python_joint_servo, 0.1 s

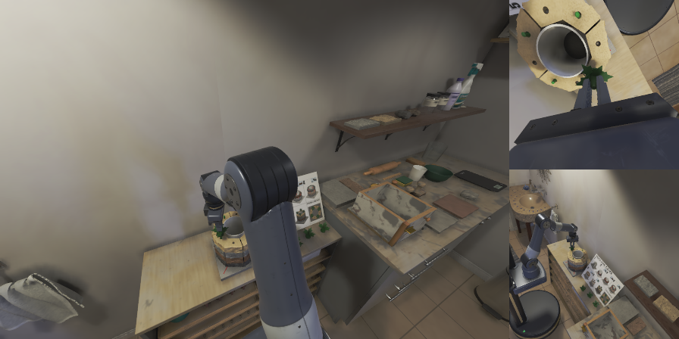R joints -8 31 87 0 61 -61, 501 62 258, 1 0 -100, -93 37 -1, 12. Torso joints 582. Base. Camera 23 118 829, 77 -34 -54, -40 -92 0
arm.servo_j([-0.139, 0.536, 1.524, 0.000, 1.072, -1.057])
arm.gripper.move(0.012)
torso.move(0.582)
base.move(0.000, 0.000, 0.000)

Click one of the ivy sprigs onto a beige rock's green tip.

arm.servo_j([-0.140, 0.543, 1.532, 0.000, 1.057, -1.057])
arm.gripper.move(0.000)
